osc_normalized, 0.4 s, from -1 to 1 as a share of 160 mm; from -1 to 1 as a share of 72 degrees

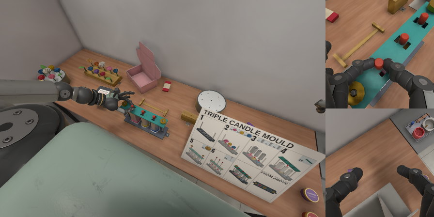R 601 -376 1133, 48 -33 -81, -49 -87 6, 52, tips 0 -36 145, 23 103 129, 0 34 146, -23 103 129. L 392 381 940, 52 -56 -64, -76 -65 -5, 8, tips 0 13 144, 23 -78 145, 0 -13 146, -23 -82 144. Base. Head 29 56. Camera 116 35 1532, 49 27 -83, 48 -88 0

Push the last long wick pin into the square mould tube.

[-0.003, -0.004, 0.001, 0.000, 0.000, 0.000, 0.16, 0.000, 0.000, 0.000, 0.000, 0.000, 0.000, 0.000, 0.000, 0.000, 0.000, 0.000, 0.000, -0.003, -0.001, -0.055, 0.000, 0.000, 0.000, 1.00, 0.000, 0.000, 0.000, 0.000, 0.000, 0.000, 0.000, 0.000, 0.000, 0.000, 0.000, 0.000, 0.000, 0.000, 0.000, 0.000, 0.000]
